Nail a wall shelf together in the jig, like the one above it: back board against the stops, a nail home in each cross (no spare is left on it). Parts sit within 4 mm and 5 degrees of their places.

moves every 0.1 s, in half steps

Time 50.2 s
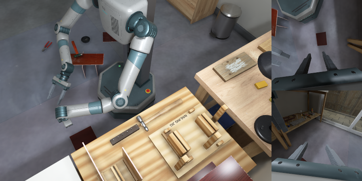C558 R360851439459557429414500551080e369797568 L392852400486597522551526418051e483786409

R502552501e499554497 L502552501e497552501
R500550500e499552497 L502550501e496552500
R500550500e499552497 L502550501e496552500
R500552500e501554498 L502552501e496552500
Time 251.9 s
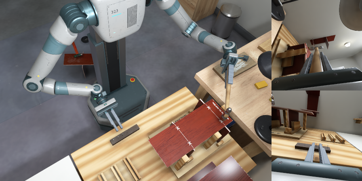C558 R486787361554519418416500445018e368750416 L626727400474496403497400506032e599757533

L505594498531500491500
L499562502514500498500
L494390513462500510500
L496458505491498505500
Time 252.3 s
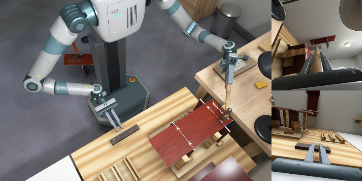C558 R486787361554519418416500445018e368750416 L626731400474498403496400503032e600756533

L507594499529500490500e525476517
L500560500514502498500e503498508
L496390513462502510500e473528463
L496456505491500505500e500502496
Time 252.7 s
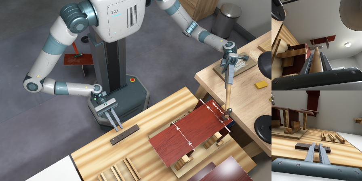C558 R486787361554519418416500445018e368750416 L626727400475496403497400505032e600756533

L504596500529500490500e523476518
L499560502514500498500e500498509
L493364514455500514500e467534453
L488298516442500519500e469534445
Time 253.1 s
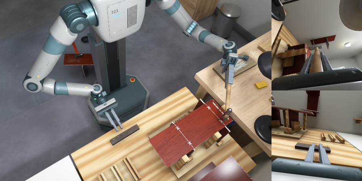C558 R486787361554519418416500445018e368750416 L626726400475495403497400506032e600756533

L490338515e477524451
L493444510e480518473
Le488510488
Le492508489
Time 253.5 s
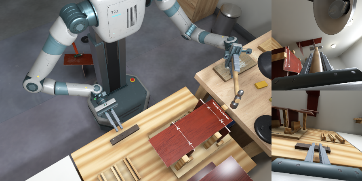C558 R486787361554519418416500445018e368750416 L625707401475477406501403524032e599758529

Le490510489
hold
hold
L495498502493498501500
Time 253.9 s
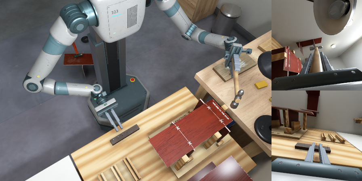C558 R486787361554519418416500445018e368750416 L625707401475477406501403524032e598759528

L494502504
L491506505
L492532503502500496500
L503660490542500487500
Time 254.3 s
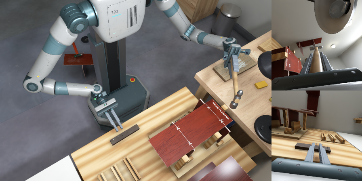C558 R486787361554519418416500445018e368750416 L624709402476476406501403524032e597760529

L514758485572500479500
L507612495528500492500
L494400513465500508500
L494462504494498504500
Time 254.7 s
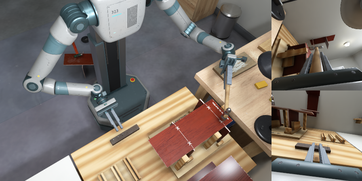C558 R486787361554519418416500445018e368750416 L625733400474496403495400506032e597759533

L505596498534500490500
L502560501514502498500
L494390513462500510500e474526466
L496460503494498504500e504498500
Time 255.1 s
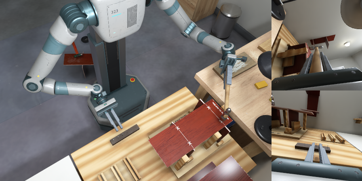C558 R486787361554519418416500445018e368750416 L625733400474496403495400505032e598758533

L507596499534500490500e533468520
L499560502515502496500e505494509
L493390514462500510500e469530463
L494462504493498505500e499502497
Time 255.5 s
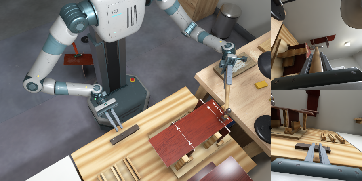C558 R486787361554519418416500445018e368750416 L625729400475495403496400507032e599757534

L508596497534500490500e527474517
L499560502515502496500e503496508
L493390514462500510500e471530464
L496462505493498505500e498502499
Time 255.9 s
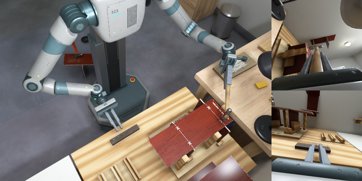C558 R486787361554519418416500445018e368750416 L625729400475495403496400506032e599758534

L508596497534500490500e529472518
L499560502514502498500e503496508
L493390514462500510500e468532465
L496462505491498505500e496504498
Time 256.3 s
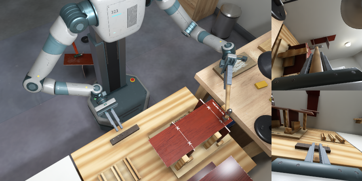C558 R486787361554519418416500445018e368750416 L625729400475495403496400506032e599757534

L508596497532500489500e529472518
L499560502514502498500e503496508
L493390514463502511500e470530466
L496460505493498505500e497502496
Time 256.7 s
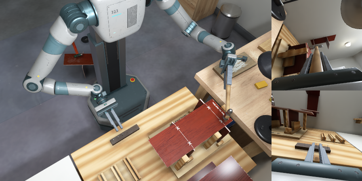C558 R486787361554519418416500445018e368750416 L625729400475496403496400505032e599757534

L507594499532500489500e527474517
L499560502512502497500e501498507
L493390514462502510500e468532465
L496460505491498505500e497504496
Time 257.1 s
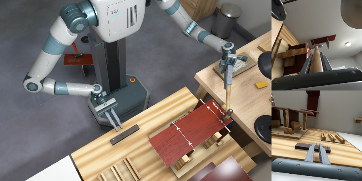C558 R486787361554519418416500445018e368750416 L625729400475496403496400505032e600757534

L508594497529500490500e525474517
L500562500512500497500e500498509
L493390514462502510500e470530466
L496458505491498505500e496504498
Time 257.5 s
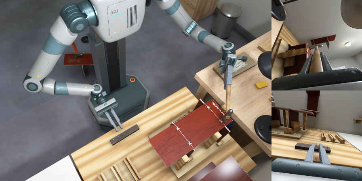C558 R486787361554519418416500445018e368750416 L625729400475496403495400506032e600757535

L507596499531500491500e525474517
L500562500514500498500e500498509
L493390514463502511500e470532466
L496458505491500505500e499502497
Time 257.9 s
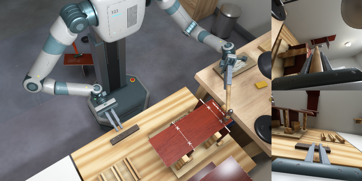C558 R486787361554519418416500445018e368750416 L625729400475496403496400505032e600757535

L507594499531500491500e527474517
L500562500512500497500e500498509
L493390514462500510500e467532467
L494456504491498505500e495504496
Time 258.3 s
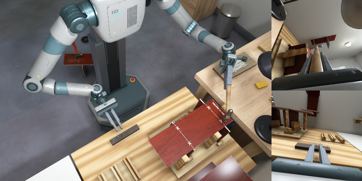C558 R486787361554519418416500445018e368750416 L625733400474498403495400503032e600756535

L507596499532500489500e525472517
L500562500514502498500e503496508
L490366515455502511500e464538456
L482302518443500517500e463540449
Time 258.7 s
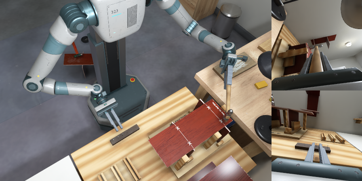C558 R486787361554519418416500445018e368750416 L625729400475495403496400506032e600756535

L489338519453500511500e472528456
L492444512e476522475
Le486512487
hold
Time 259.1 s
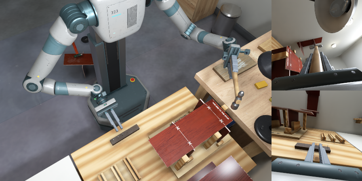C558 R486787361554519418416500445018e368750416 L624709402475477406500403524032e598759530

hold
hold
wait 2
L497496501
hold
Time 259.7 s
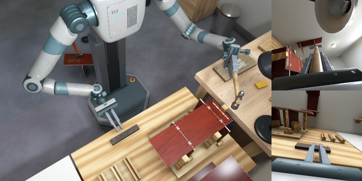C558 R486787361554519418416500445018e368750416 L624709402475476406500403524032e598759530

hold
hold
L492496503494500499500
L486500506493498497500
L479504507494498495500
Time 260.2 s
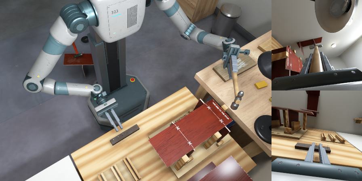C558 R486787361554519418416500445018e368750416 L623709402475476406499403525032e597759530

L482530505501498494500
L503656490542500487500
L524756483573502482500
L512612494530500492500
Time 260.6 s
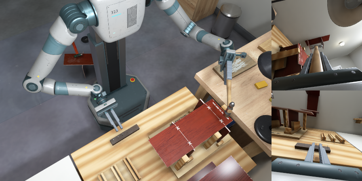C558 R486787361554519418416500445018e368750416 L623730400475497403492400505032e599756536

L489404514466500506500
L491464505494496504500
L512594497533500491500
L504558500514502498500
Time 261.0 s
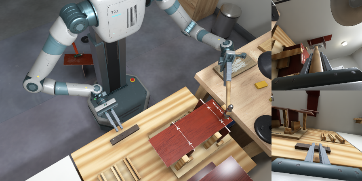C558 R486787361554519418416500445018e368750416 L623731400475499403491400503032e600756537

L489392514461502508500
L494462504494498504500
L512596497533500491500
L504558500514500498500
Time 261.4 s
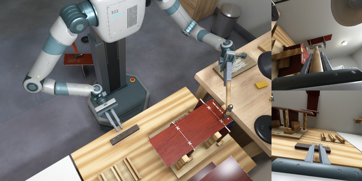C558 R486787361554519418416500445018e368750416 L623731400475499403491400503032e600756537

L487390514461500508500
L492460503494496504500
L512596497533500491500
L504558502514502498500
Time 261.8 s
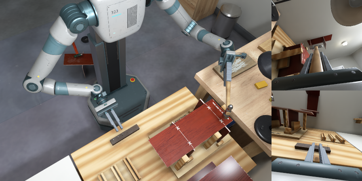C558 R486787361554519418416500445018e368750416 L623731400475499403491400503032e600755537

L488390516461502508500
L493462505494498504500
L512596497533500491500
L504558500514500498500
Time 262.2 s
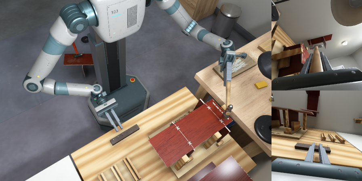C558 R486787361554519418416500445018e368750416 L623726401475494403492401509032e601755537

L487388514460500510500
L492460503494496504500
L512594497533500491500
L505558503514502498500
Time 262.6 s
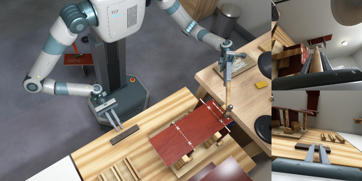C558 R486787361554519418416500445018e368750416 L622726401475493403492401509032e601755537

L488390516460500510500
L493460505491498505500
L512594497533500491500
L504558500514502498500
